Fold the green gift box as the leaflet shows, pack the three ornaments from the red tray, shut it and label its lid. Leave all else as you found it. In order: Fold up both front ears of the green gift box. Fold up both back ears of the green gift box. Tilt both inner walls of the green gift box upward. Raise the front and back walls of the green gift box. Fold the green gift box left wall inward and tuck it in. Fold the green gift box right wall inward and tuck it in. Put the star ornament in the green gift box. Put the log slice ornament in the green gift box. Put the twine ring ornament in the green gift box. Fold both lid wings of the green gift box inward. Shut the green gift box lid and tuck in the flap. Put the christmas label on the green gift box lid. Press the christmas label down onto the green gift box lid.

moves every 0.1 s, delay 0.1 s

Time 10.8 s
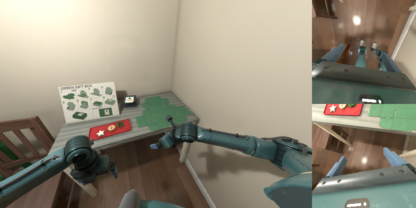C535 R505620342453579539572509569110e602575297 L441624299500600500598500519110e383582254 E489535

R521512474480516490500e495507499
R520508474482515490500e495507499
R520506475484514490500e495508498
R519504476486512490500e496507498
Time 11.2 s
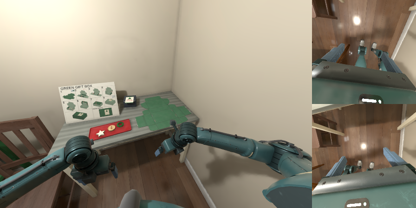C535 R514624331473593523588514545110e600578296 L441624299500600500598500519110e383582254 E489535

R518502478488510490500e497506498
R517501480490509491500e497505499
R515499482491509492500e497505499
R513499484492507492500e497505499
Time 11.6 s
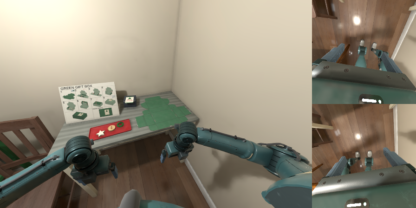C535 R522625321490599508596507527110e599581295 L441624299500600500598500519110e383582254 E489535

R512498487494505493500e497503499
R510498490496504495500e499502499
R507499492497504496500e499502499
R505499495497502497500e498502500
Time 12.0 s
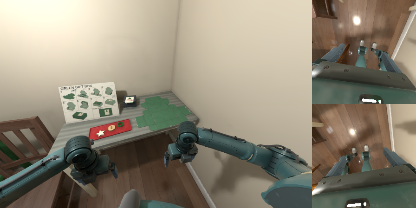C535 R527624316499600501598501520110e598583295 L441624299500600500598500519110e383582254 E489535

Re499501500
R500500499
R500500500500501500500
hold
